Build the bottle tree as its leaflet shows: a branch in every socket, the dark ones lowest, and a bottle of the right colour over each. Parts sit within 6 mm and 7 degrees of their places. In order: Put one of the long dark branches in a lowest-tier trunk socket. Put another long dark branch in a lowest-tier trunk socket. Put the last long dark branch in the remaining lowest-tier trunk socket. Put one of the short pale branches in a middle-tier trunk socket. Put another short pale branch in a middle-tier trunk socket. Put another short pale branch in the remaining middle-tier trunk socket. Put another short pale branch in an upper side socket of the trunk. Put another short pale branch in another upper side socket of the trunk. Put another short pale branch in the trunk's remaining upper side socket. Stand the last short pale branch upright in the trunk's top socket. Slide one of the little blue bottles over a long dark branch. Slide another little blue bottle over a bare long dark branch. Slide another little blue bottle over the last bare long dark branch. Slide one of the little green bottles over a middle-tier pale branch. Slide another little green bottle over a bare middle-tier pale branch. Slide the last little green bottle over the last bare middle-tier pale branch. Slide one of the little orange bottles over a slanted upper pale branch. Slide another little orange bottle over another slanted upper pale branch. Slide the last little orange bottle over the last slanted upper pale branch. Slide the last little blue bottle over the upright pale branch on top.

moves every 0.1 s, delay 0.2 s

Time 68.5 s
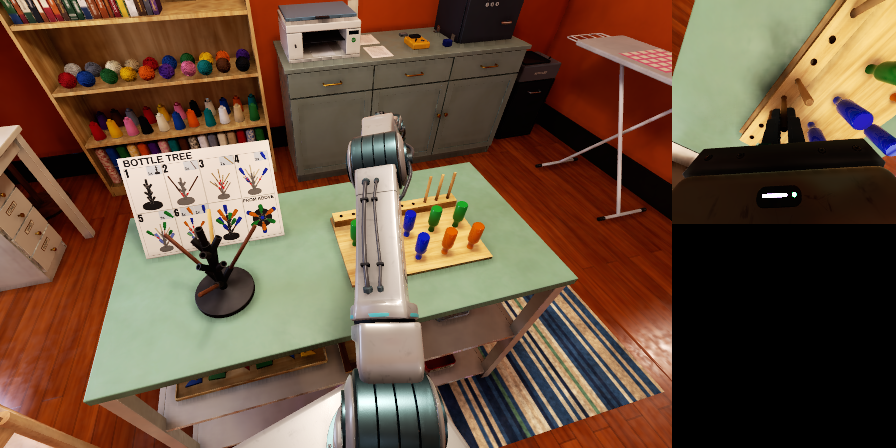C545 R536667451500600500583500444009e519582372 E472546

R500470502
R498465500499499500500
R490467490499498499500
R480472478499496498500
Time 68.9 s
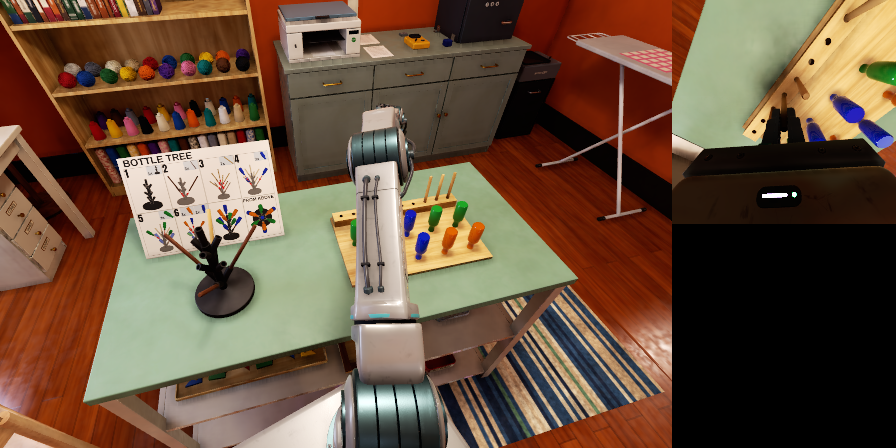C545 R536659451500600501583500444009e519579370 E472546

R472475469499493496500
R468477465499490494500
R466479464499488494500
R465479464498487493500
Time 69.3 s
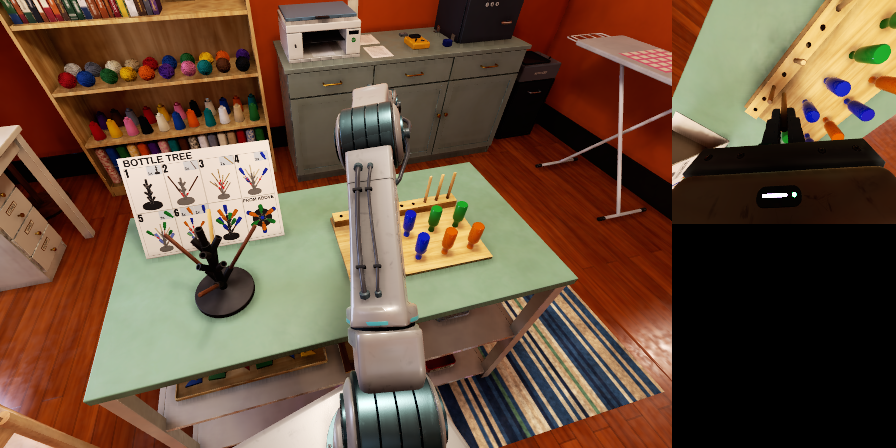C545 R529646442503600500586498449009e513563363 E472546

R465480464498486493500
R464481466498486493500
R463481466498487493500
R462482466499487493500
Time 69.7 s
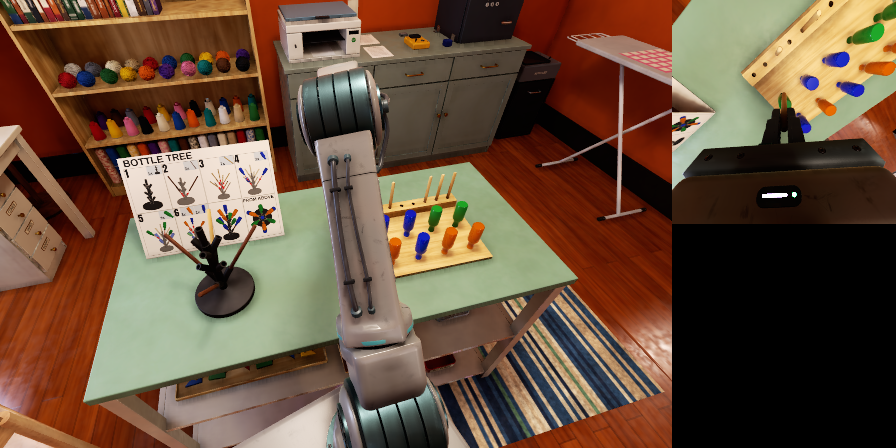C545 R515637426513599501594488467009e502547348 E472546

R461483467499486493500
R460483468498486493500
R459484469498487493500
R459484469499487493500
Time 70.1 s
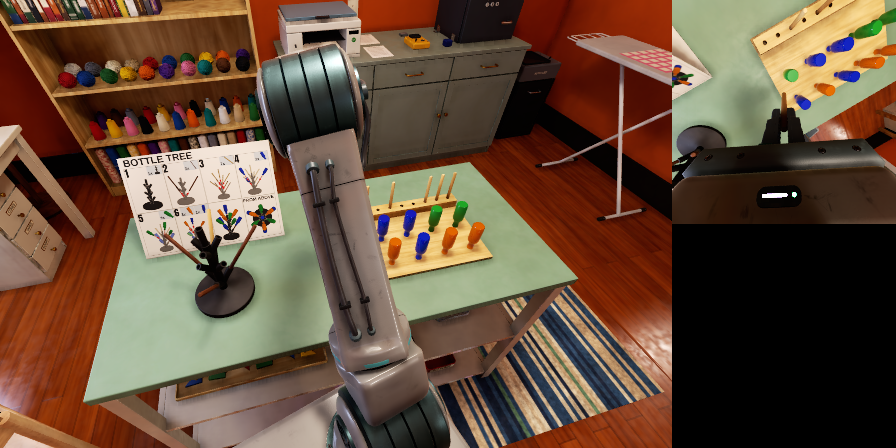C545 R499629410522597503597478487009e494537333 E472546

R458485469499487493500
R457486470499487493500
R456488472499487493500
R455489472498487493500
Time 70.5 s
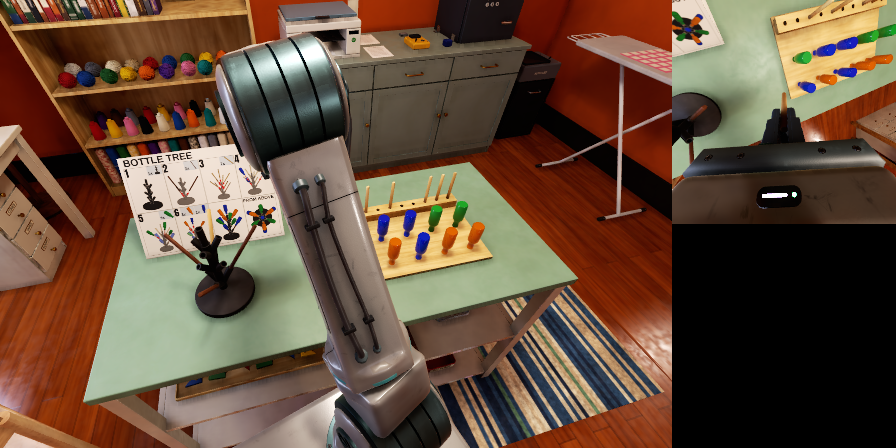C545 R481621396532595507595468506009e489531321 E472546

R454489472498486493500
R453490473499486493500
R452492474499487493500
R452495475499487493500
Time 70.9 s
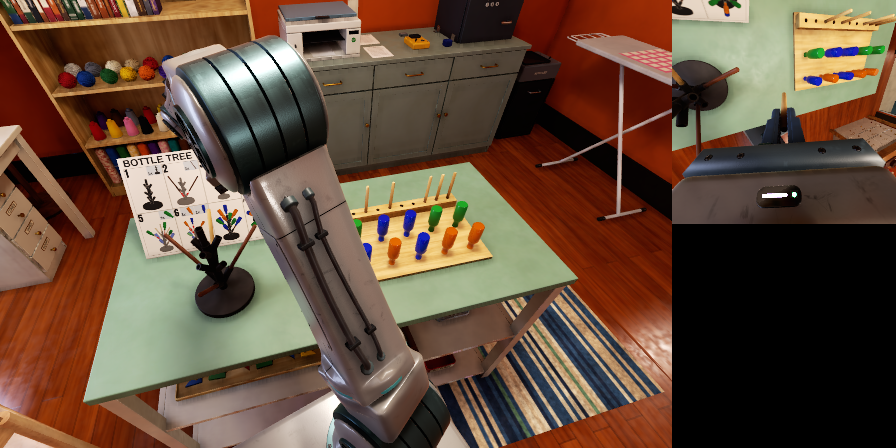C545 R463616383539591513587459526009e484530313 E472546

R451498477499487493500
R450499478499487493500
R449502479499486493500
R448505480499486493500
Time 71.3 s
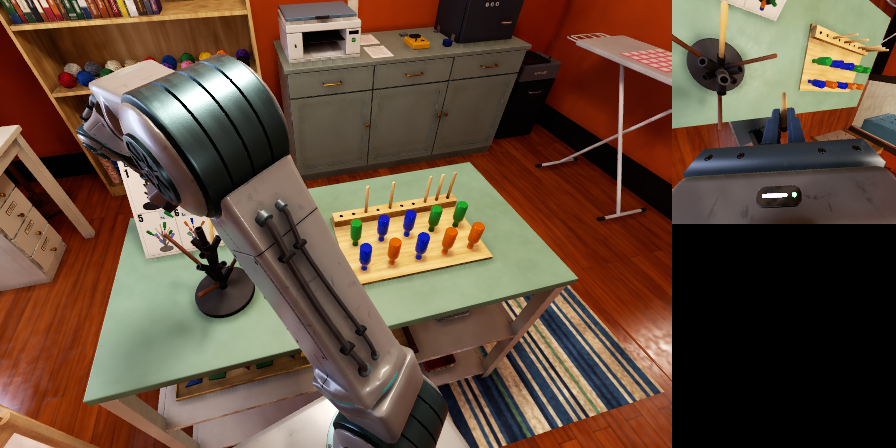C545 R442612372545587520576450542009e476533309 E472546

R449510482499486493500
R449515484499487493500
R452522487499487493500
R456529490499487494500
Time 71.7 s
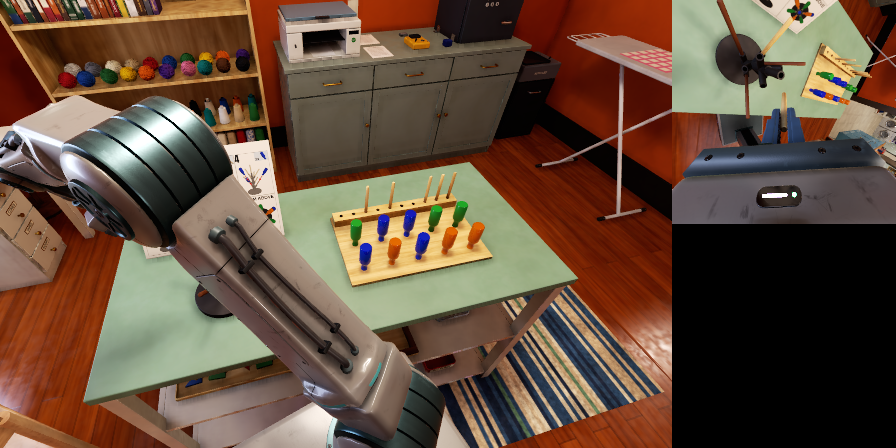C545 R421614363549582529560444557009e463541308 E472546

R468534496500489495500
R482535502500492497500
R494529505500495498500
R500520505
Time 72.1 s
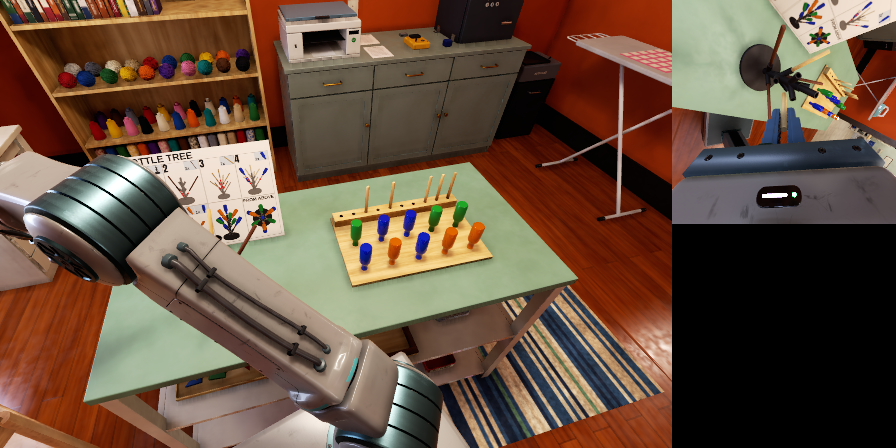C545 R403624358551577537543440567009e449554308 E472546

R501511504500499500500
hold
hold
hold
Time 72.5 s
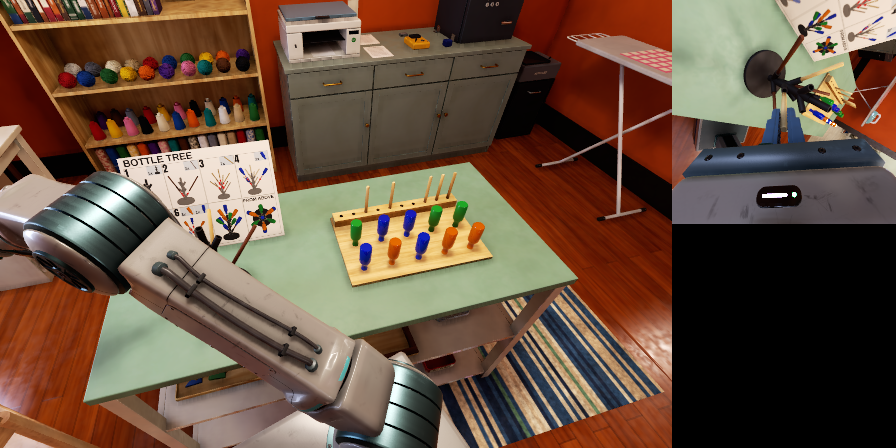C545 R402633359551576540538439569009e446558309 E472546

hold
hold
R505507503500500500507
R510513506
R509512506
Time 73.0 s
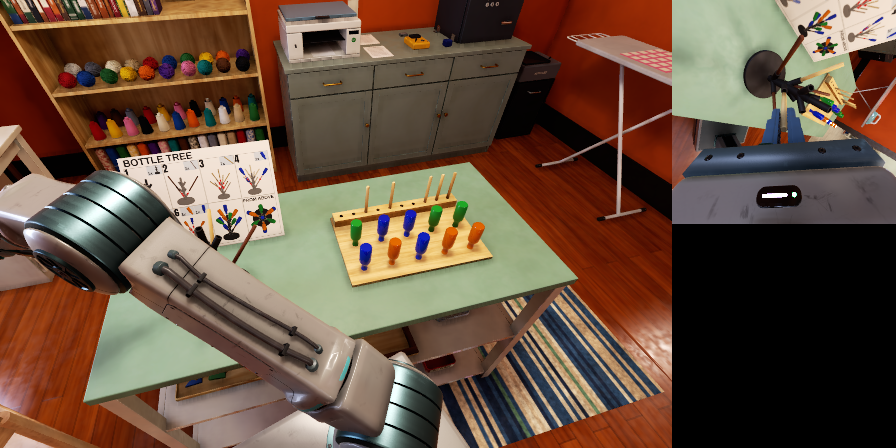C545 R402633360550577540539439569009e446557309 E472546

R505508504
R501504502
hold
hold
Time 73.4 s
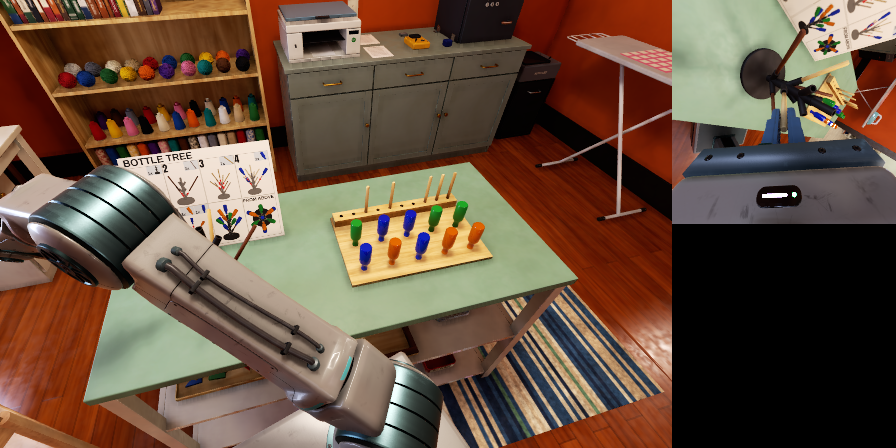C545 R406637361551577540539439569009e447556309 E472546

R499502501
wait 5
R500503501500499501500
R501504502
R501504503
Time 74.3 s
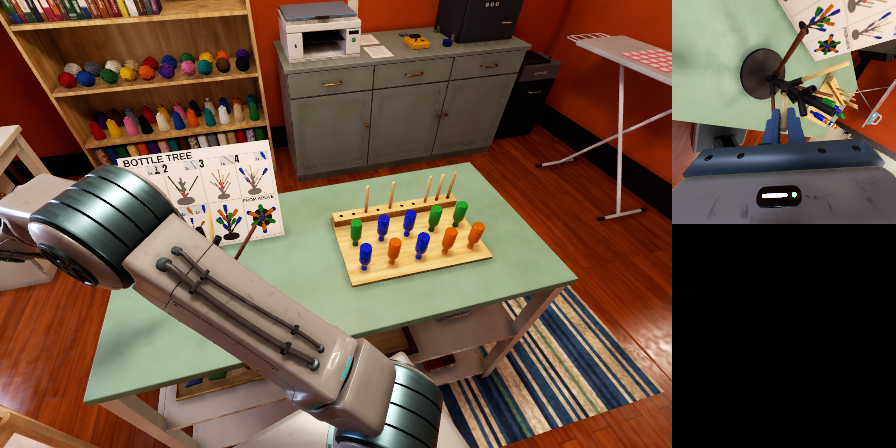C545 R406638361550577540539439569009e447556309 E472546

R501504503
hold
R501503502
R501503503
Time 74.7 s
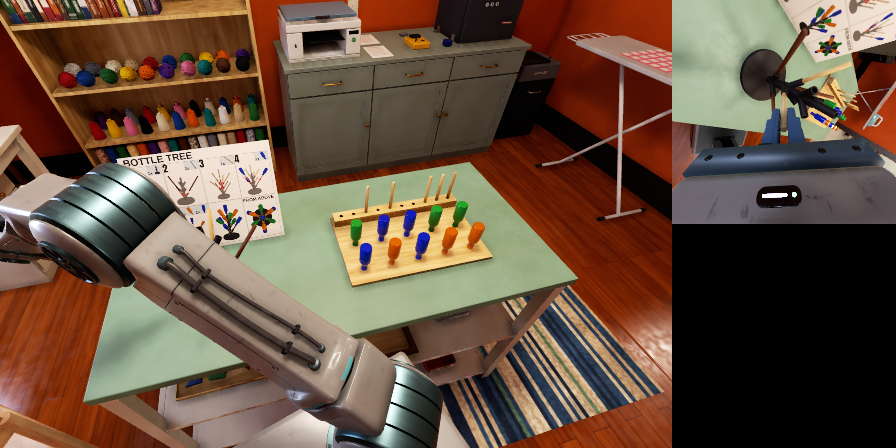C545 R407639362549577540538439569009e448556309 E472546

R501505504
R504509505
R507513507
R508514508
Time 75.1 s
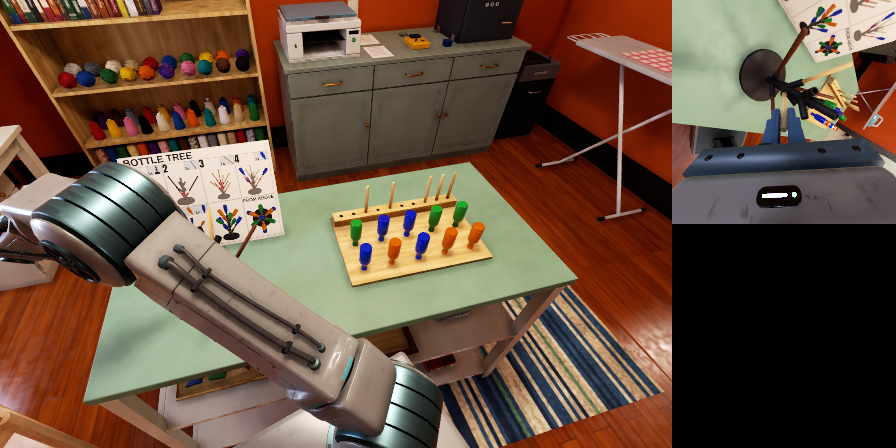C545 R407640363549577540538439569009e448556310 E472546

R507513508
R504509505
hold
hold
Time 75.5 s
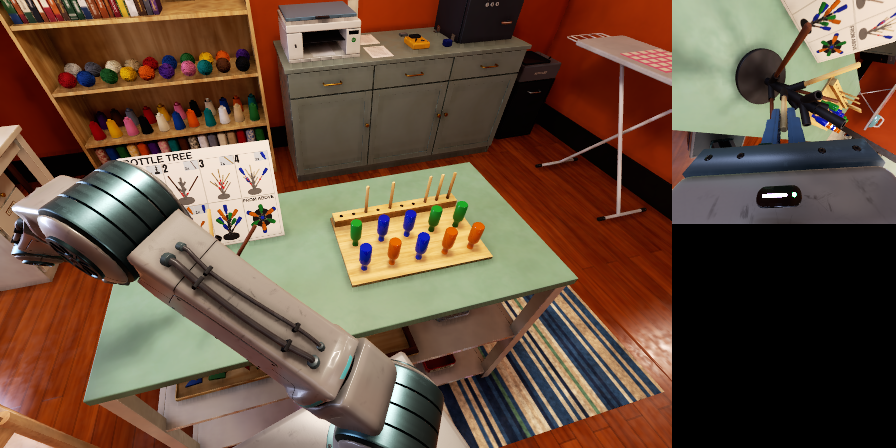C545 R411645365549577540539439569009e448557311 E472546

R499502501500500500515
hold
hold
hold
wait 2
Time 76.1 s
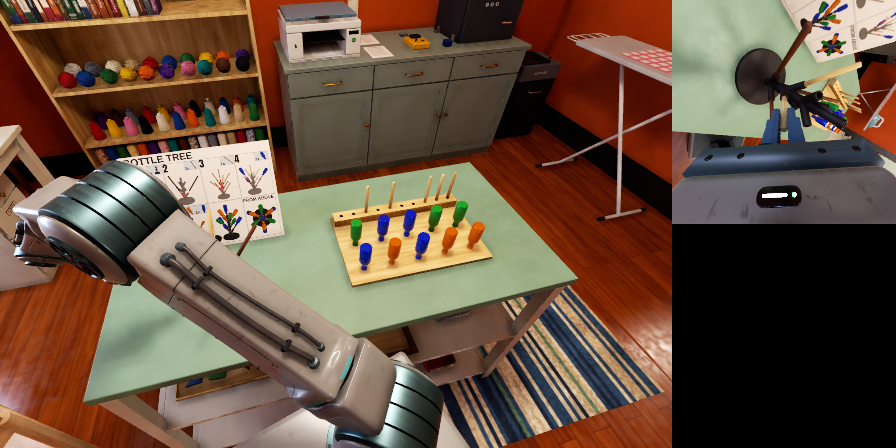C545 R411645365549577541538439569009e448557311 E472546

R497497499
R492490496
R487483492
R484478489
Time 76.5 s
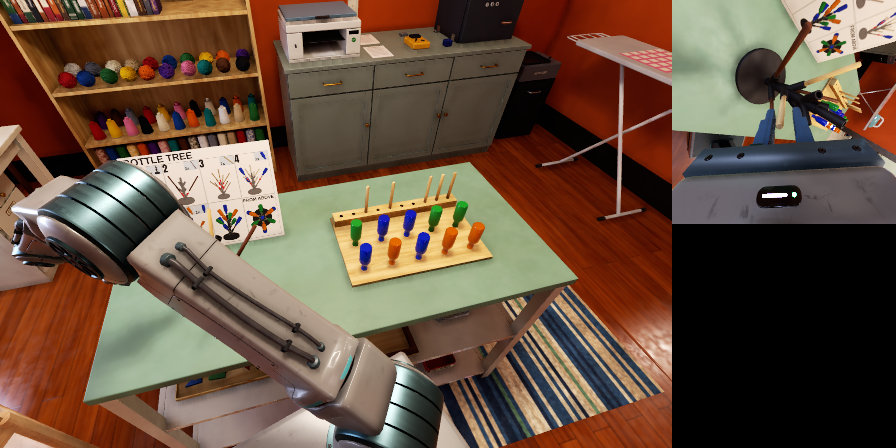C545 R410644364549577541538439569024e448556311 E472546

R493475495499500500504
R511474508498500501500
R527476521497501502500
R536478527496501503500
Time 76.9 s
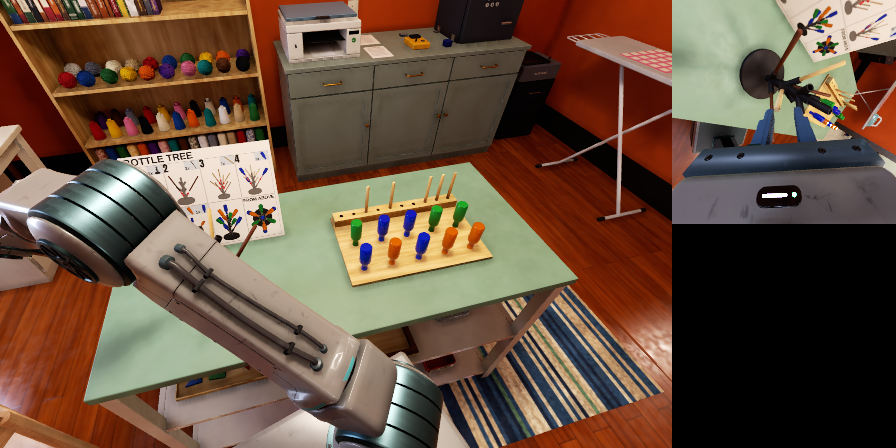C545 R407634362549577540538439570028e449554309 E472546

R538482529495500503500
R540484530495500503500
R541489532495501504500
R542493532494501504500
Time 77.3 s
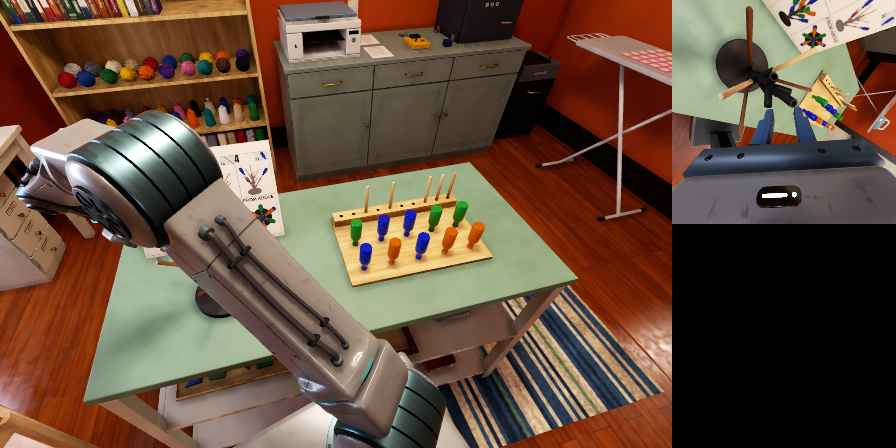C545 R422625372546582535541446573028e460544312 E472546

R542499533494501504500
R541505533494501504500
R540511533495501504500
R540516532495501504500
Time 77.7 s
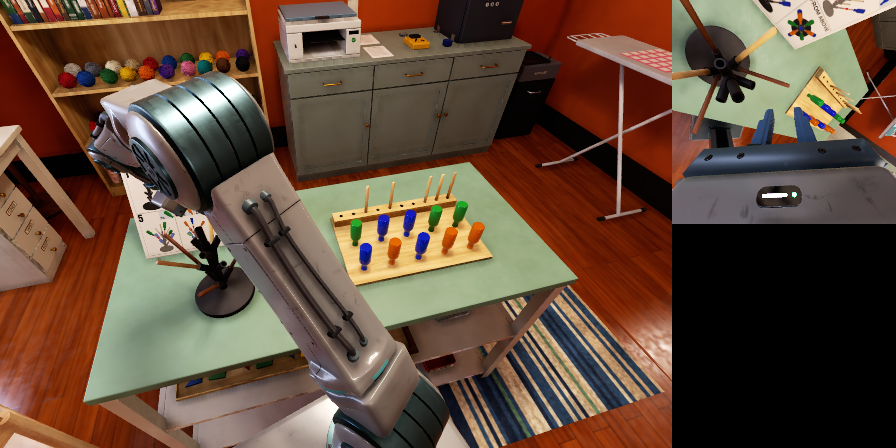C545 R441622386541587527546455577028e472538318 E472546

R539518531495501504500
R539520532494500504500
R539521532494500504500
R539521531495501504500
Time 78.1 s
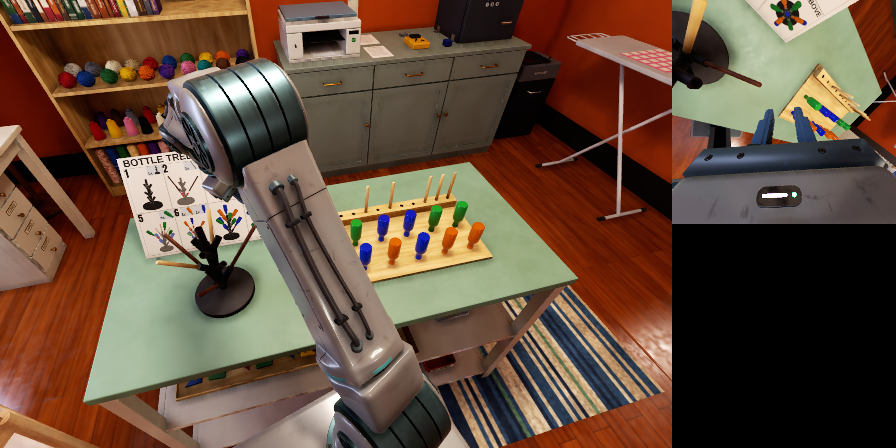C545 R458628399536591520549464579028e480538325 E472546

R539520531495501504500
R539519531495501504500
R540519532495501504500
R541518532495500504500
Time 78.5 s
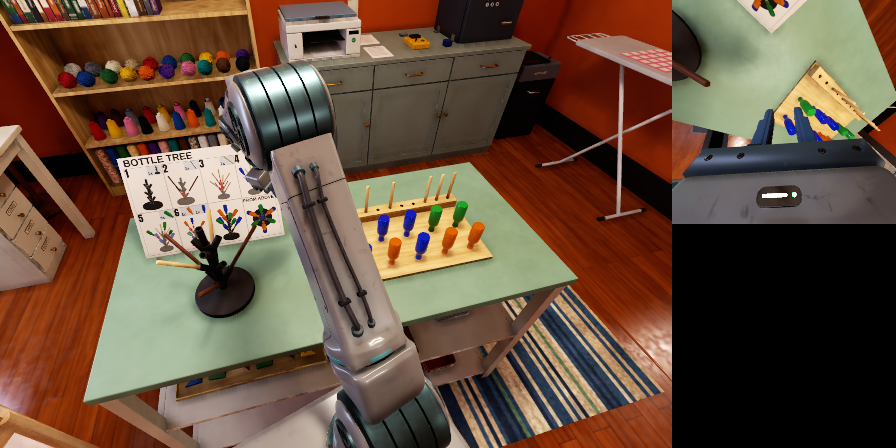C545 R475637412530595512552474581028e487542336 E472546

R541517531495500504500
R540516531495501504500
R540515532494501504500
R541514532494501504500
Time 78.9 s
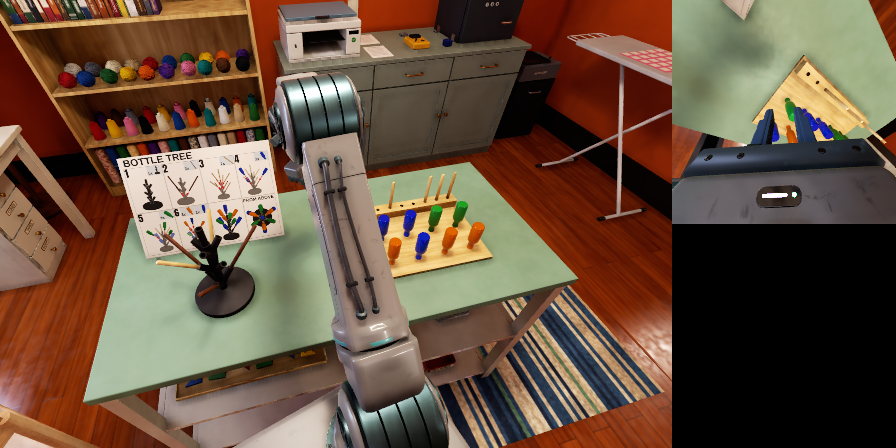C545 R492644425524597504554483583028e496549348 E472546

R542513532495500504500
R542513531495500504500
R539512529496501503500
R534511527497501502500
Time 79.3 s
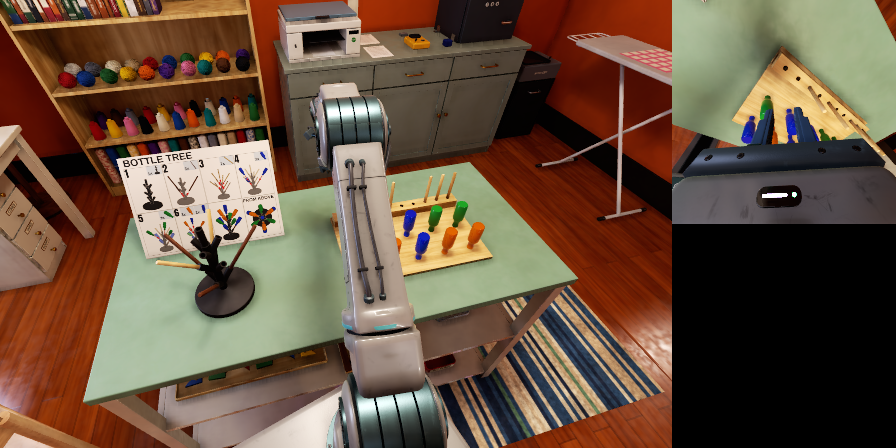C545 R510649438518598495555494583028e507561361 E472546

R526509521498500502500
R518509516499500501500
R510506511
R503504506
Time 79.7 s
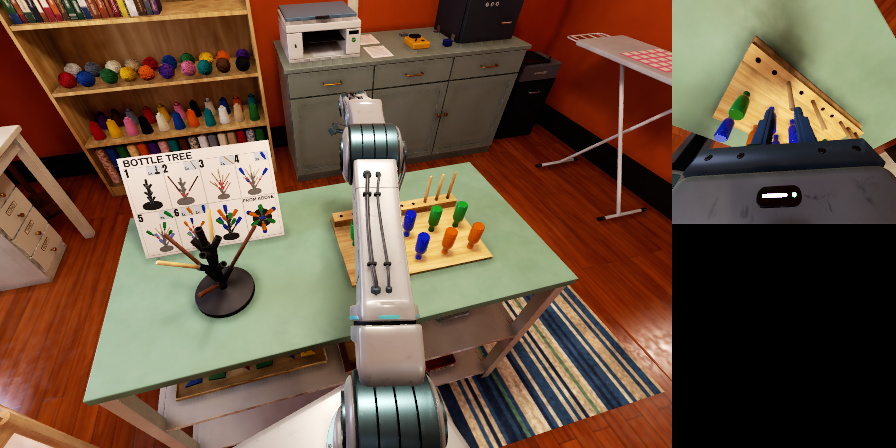C546 R524653447515598491556500583028e516576369 E472546

R500502503500500500500
hold
R500501503
R501508503
R502519502
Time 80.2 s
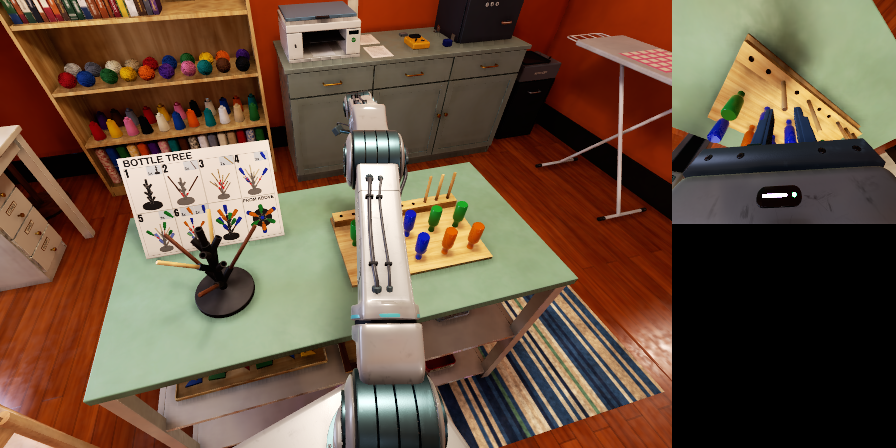C545 R525654448514598490556500583028e517580371 E472546

R503528501499500501500
R503529501
R502523501
R500516502
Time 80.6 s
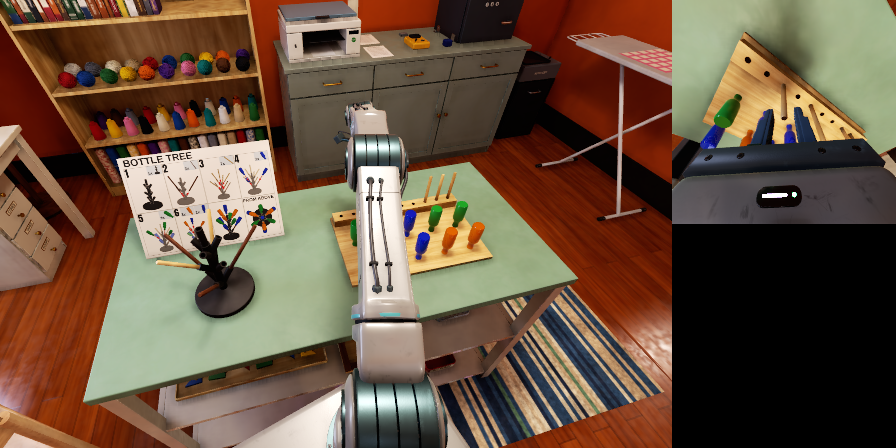C545 R527661448514599490556501583028e518583372 E472546

R500509502500500500472
R500505503
hold
hold
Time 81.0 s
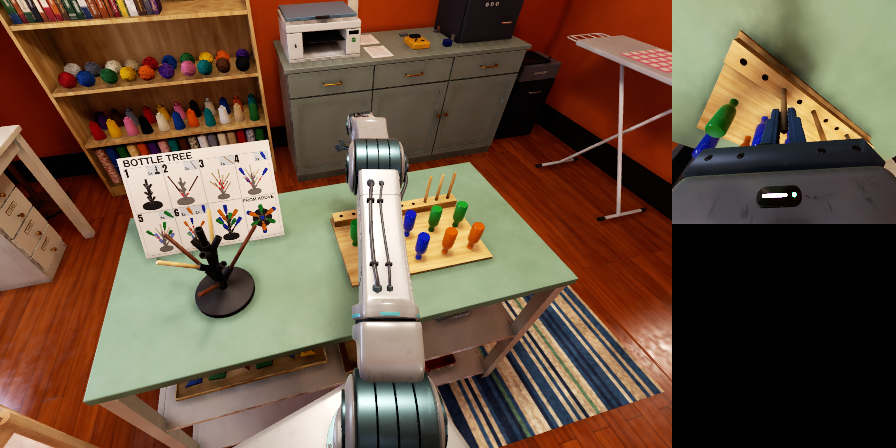C545 R527667448514599490556501583009e518585373 E472546

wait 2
R499493503
R499482503
R500470503
R499465500
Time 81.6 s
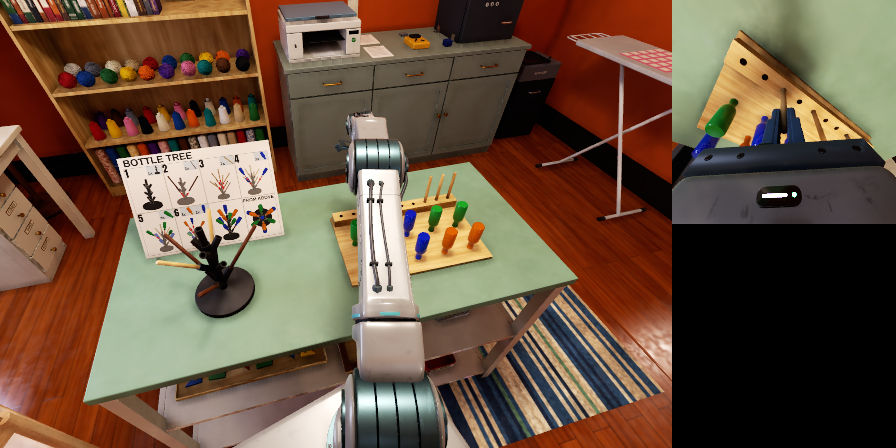C546 R527666448514599490556501583009e518585373 E472546

R490468490500502501500
R479474478500504504500
R470478469500507507500
R467480466499510509500
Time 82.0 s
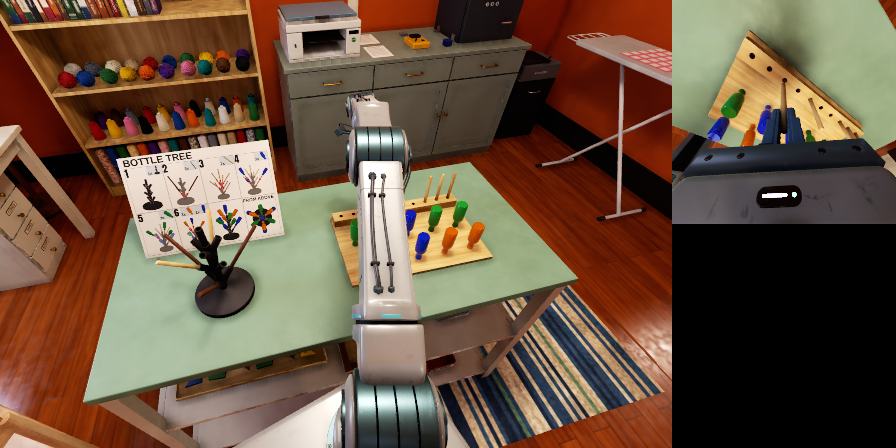C546 R525652446513599490557501582009e518576369 E472546

R465482464499511510500
R464483463499511511500
R464483463499511511500
R464484464499511511500
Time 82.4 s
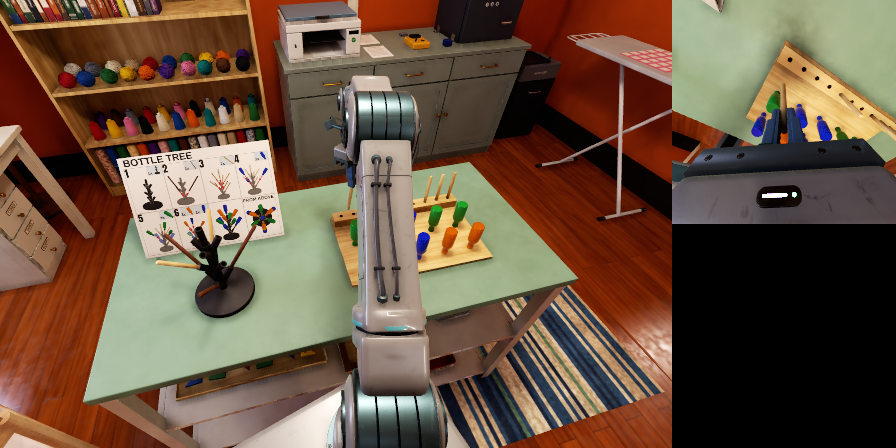C546 R512643431500599489566508574009e517556358 E472546

R463486464500511511500
R462487463500511511500
R462490462499511511500
R463494462499511511500
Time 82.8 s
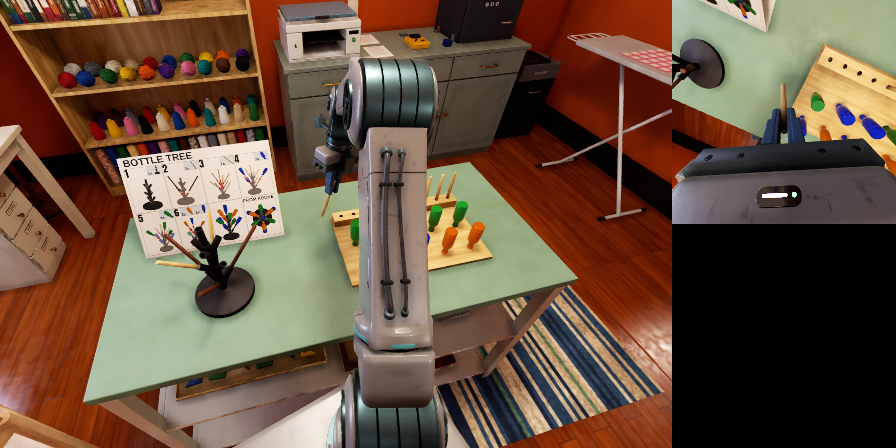C546 R497636414482598491575519563009e517542345 E472546

R463498462499511511500
R464499461500511510500
R464501461500511510500
R464502460500511511500
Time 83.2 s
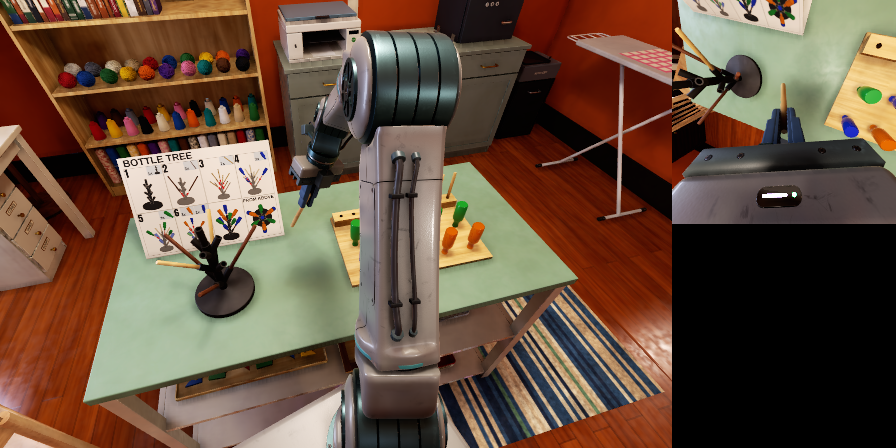C545 R481632397466594495581532550009e516532331 E472546

R465503461500511511500
R466502462499511510500
R469503466499509509500
R473504472500506507500
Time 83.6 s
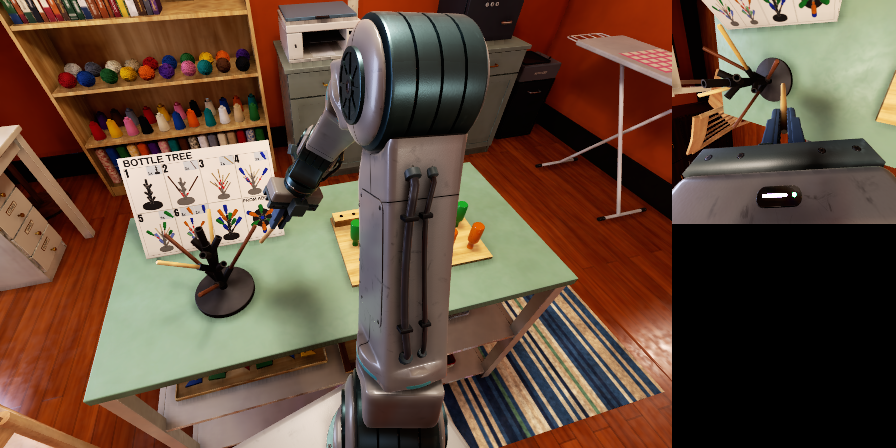C545 R466633379451587502582544536009e516526319 E472546

R480505481500504504500
R486505489500502502500
R493504496
hold
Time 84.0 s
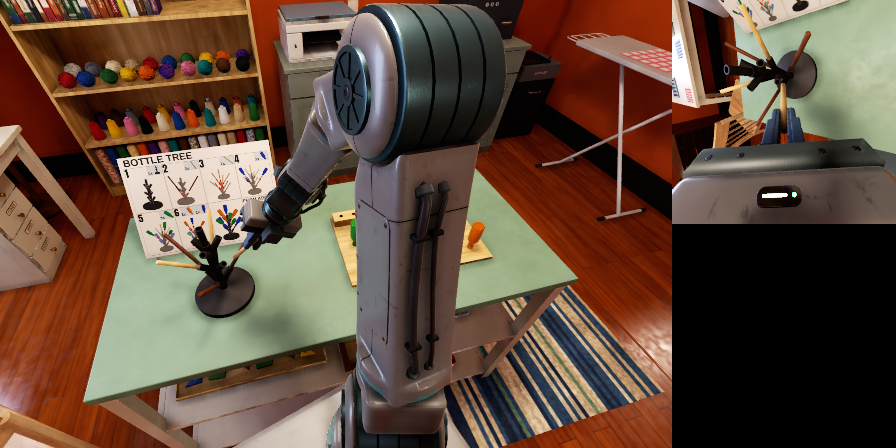C545 R454634367444582508581553527009e515523312 E472546

hold
R499501501
hold
R496504502499500501507
R491508503
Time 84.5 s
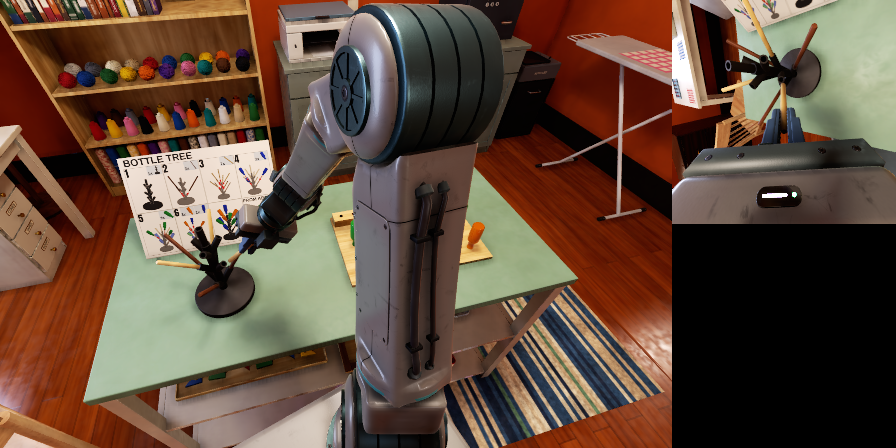C545 R453635365443582508580553527009e514523312 E472546

R489510505
R492508504
R496505503
hold
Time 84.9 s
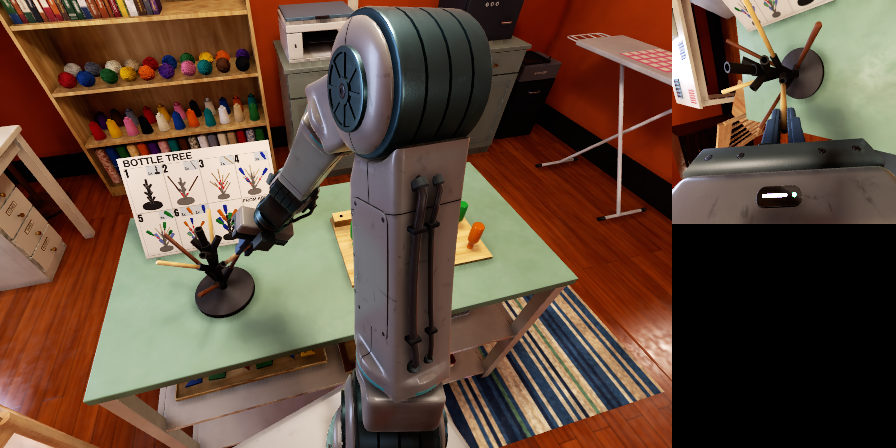C545 R450637366442581507580554526009e514525316 E472546

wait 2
R499501501
hold
R498502502
R497504503
R496504503
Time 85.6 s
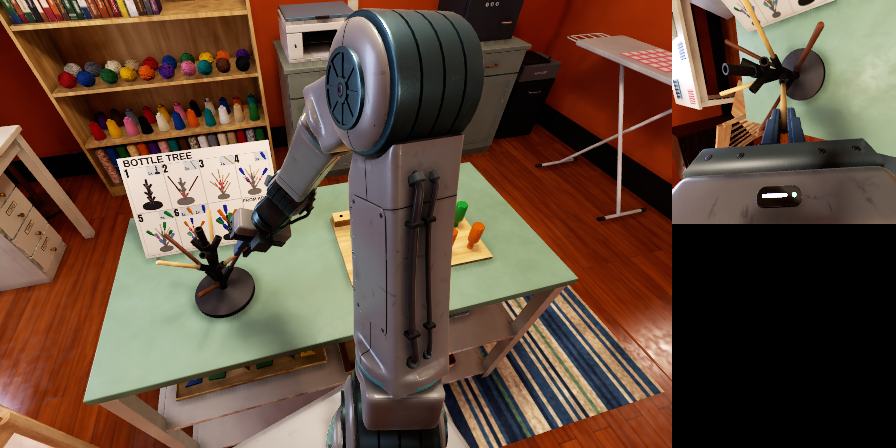C545 R449638366442581508580554527009e513525318 E472546

R497503503
R498503502
R498503502
R498503502
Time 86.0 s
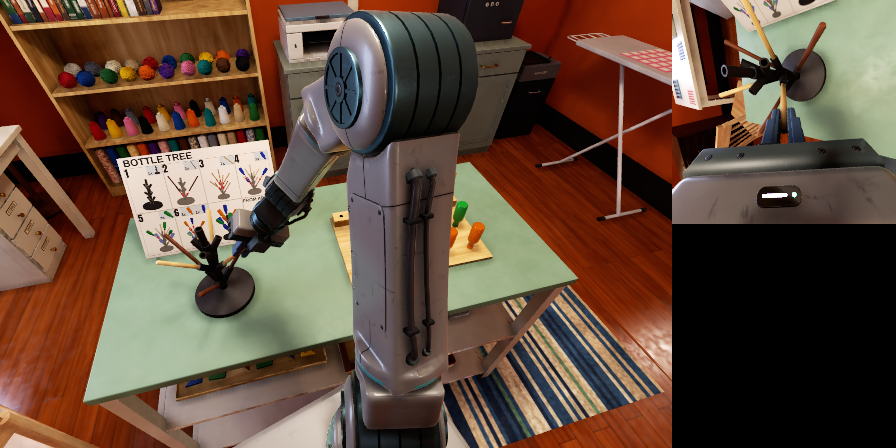C545 R448639367442581507580554527009e513526319 E472546

R497504502
R493509504
R490513505
R489514506
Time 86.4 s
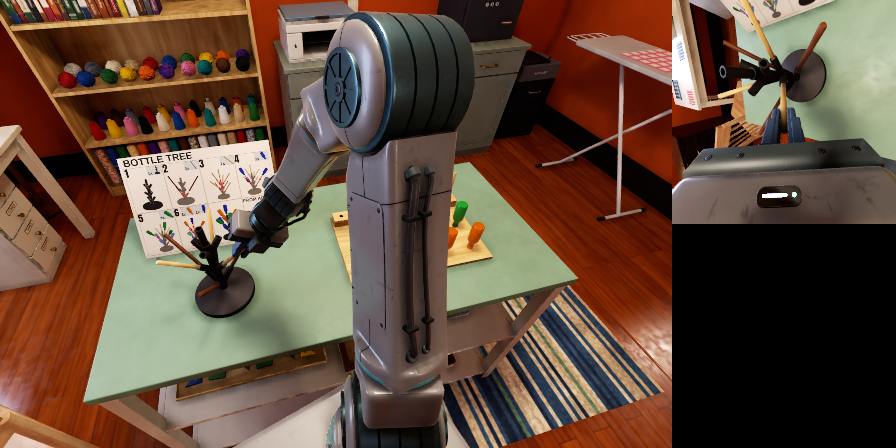C545 R447640367442581508580554527009e513527320 E472546

R490512505
R493508503
hold
hold
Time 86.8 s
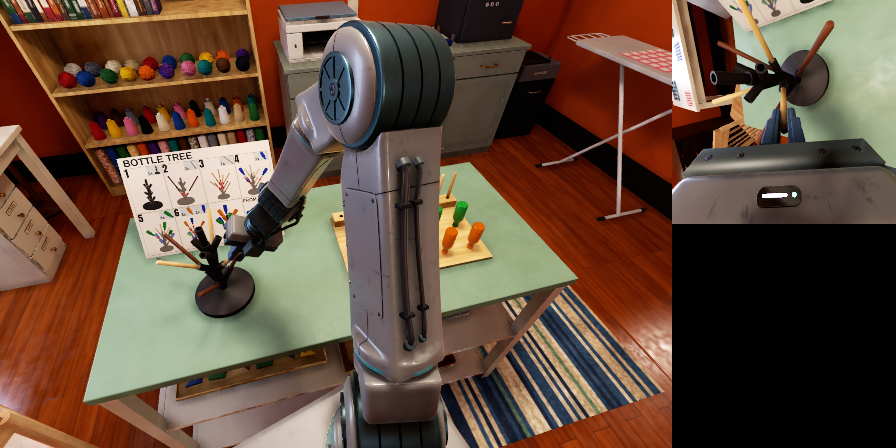C545 R443646369442581507580554527009e511530327 E472546

hold
R499502502500500500515
hold
hold
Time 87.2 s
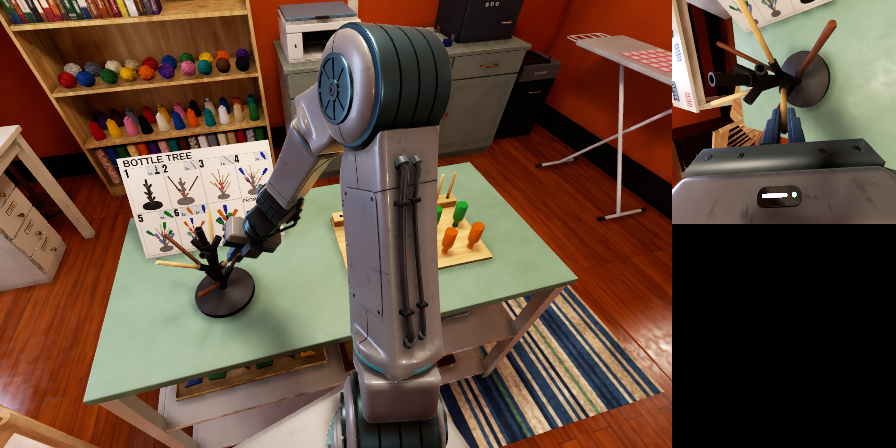C545 R443646369442581508580554527009e511530328 E472546

hold
R502496501
R508489499
R514481497
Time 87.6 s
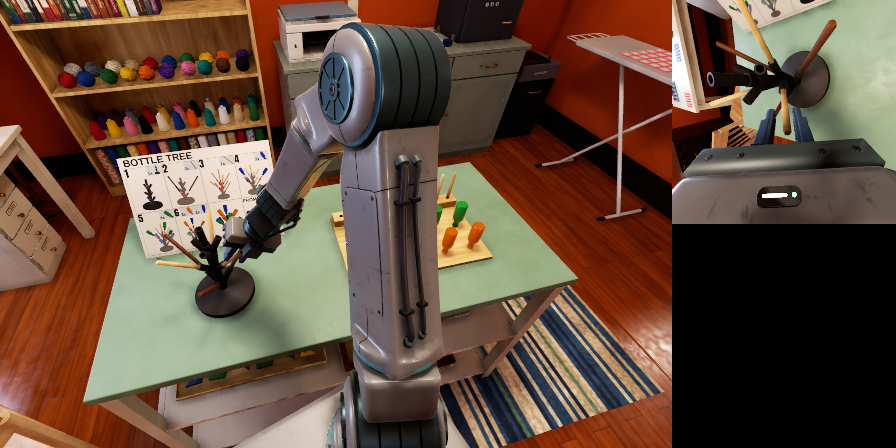C545 R443646369442581508580554527024e511531328 E472546

R517476496
R523479504500500499504
R530488517500500498500
R536496529501501496500
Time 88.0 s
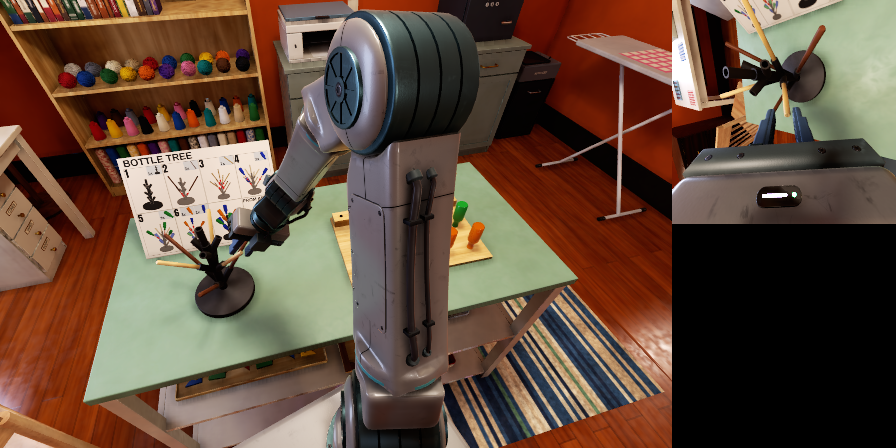C545 R449637367442581508580554527024e513526319 E472546

R540501536502501494500
R541502537502502493500
R541504538502502493500
R541505539503502493500
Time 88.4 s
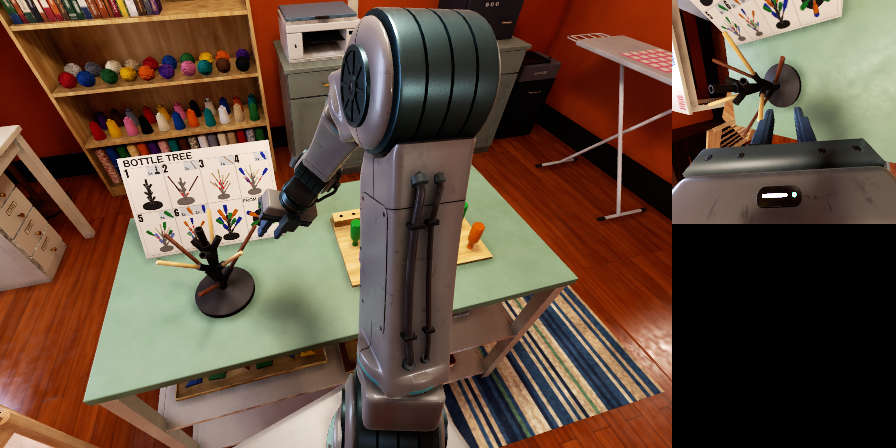C545 R465635379448585511584548527028e516525317 E472546

R541506539503502493500
R541506539503502493500
R541507539503502493500
R541509538503502492500
